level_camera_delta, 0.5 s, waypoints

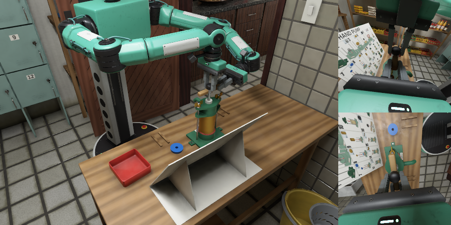R 152 489 851, 0 100 0, -60 0 80, 29. L 191 506 878, -80 26 -55, -57 0 82, 17. Base. Camera 768, -2 59 81, 100 3 0

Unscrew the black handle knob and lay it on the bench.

R500499500500392500491 L500500500500501500492 B500500500
